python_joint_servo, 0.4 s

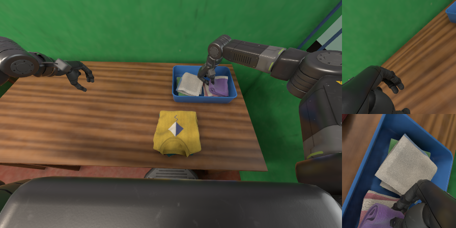R joints 90 28 -102 70 85 -67 -29, 576 -203 69, 0 -56 -83, 36 78 -52, 2, tips 14 30 125, 24 47 125, 6 47 125, -10 43 56, -22 42 51. L joints 111 84 -108 118 72 -57 34, 439 369 190, 1 0 -100, -99 11 -1, 37, tips 15 -21 124, 24 -73 125, 6 -73 125, -10 -40 66, -22 -39 59. Torso joints 294. Base. Camera 80 3 568, 50 1 -86, 2 -100 0
right.servo_j([1.568, 0.496, -1.781, 1.223, 1.478, -1.165, -0.501])
right.gripper.move(0.002)
right.move_thumb(0.014, 0.030, 0.125)
right.move_index(0.024, 0.047, 0.125)
right.move_middle(0.006, 0.047, 0.125)
right.move_ring(-0.010, 0.043, 0.056)
right.move_little(-0.022, 0.042, 0.051)
left.servo_j([1.941, 1.470, -1.883, 2.068, 1.265, -1.003, 0.587])
left.gripper.move(0.037)
left.move_thumb(0.015, -0.021, 0.124)
left.move_index(0.024, -0.073, 0.125)
left.move_middle(0.006, -0.073, 0.125)
left.move_ring(-0.010, -0.040, 0.066)
left.move_little(-0.022, -0.039, 0.059)
torso.move(0.294)
base.move(0.000, 0.000, 0.000)

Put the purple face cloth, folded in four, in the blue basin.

right.servo_j([1.558, 0.529, -1.749, 1.230, 1.515, -1.145, -0.534])
right.gripper.move(0.000)
right.move_thumb(0.016, 0.039, 0.122)
right.move_index(0.025, 0.058, 0.127)
right.move_middle(0.006, 0.058, 0.124)
right.move_ring(-0.010, 0.042, 0.059)
right.move_little(-0.021, 0.041, 0.054)
left.move_index(0.024, -0.072, 0.125)
left.move_little(-0.021, -0.039, 0.059)
